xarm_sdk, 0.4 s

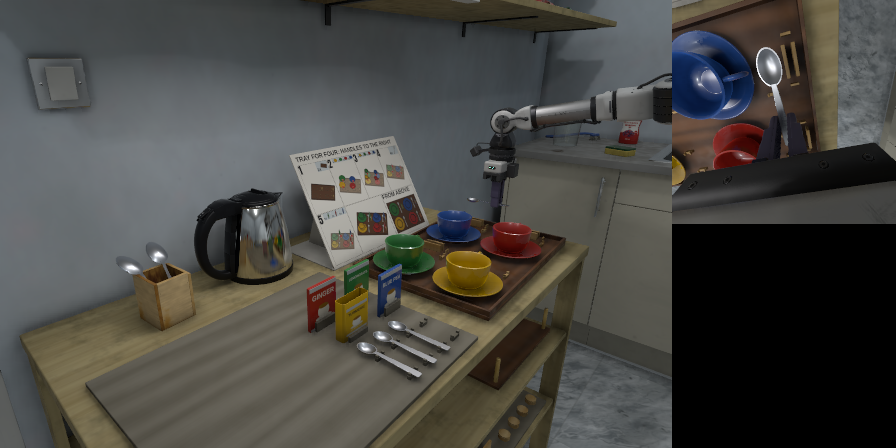R 828 -116 105, -1 1 -100, 35 -94 -1, 10. Base. Camera 10 827 461, 83 -44 -34, -47 -88 -1
arm.set_servo_cartesian([827.8, -116.3, 104.7, -179.5, 0.3, 20.2])
arm.set_gripper_position(80)
base.move(0.0, 0.0, 0.0)

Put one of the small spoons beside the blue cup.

arm.set_servo_cartesian([847.5, -127.3, 67.0, -180.0, 0.0, 20.2])
arm.set_gripper_position(1)
base.move(-0.1, 0.2, 0.0)
